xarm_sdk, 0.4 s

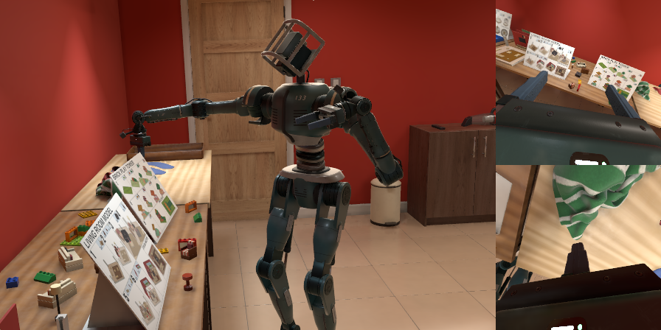R 350 -716 182, 0 0 -100, -7 -100 0, 0. L 417 281 433, 80 -56 -22, -57 -82 3, 110. Base. Camera 1813 1218 672, -74 -64 -22, -64 76 -4
right.set_servo_cartesian([350.3, -715.6, 181.8, -180.0, 0.0, -3.8])
right.set_gripper_position(0)
left.set_servo_cartesian([417.1, 281.3, 433.1, 172.6, -76.9, -27.6])
left.set_gripper_position(850)
base.move(0.0, 0.0, 0.0)

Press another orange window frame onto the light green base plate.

right.set_servo_cartesian([352.2, -678.2, 171.7, -180.0, -1.9, -2.3])
right.set_gripper_position(309)
base.move(-0.1, 0.0, 0.0)
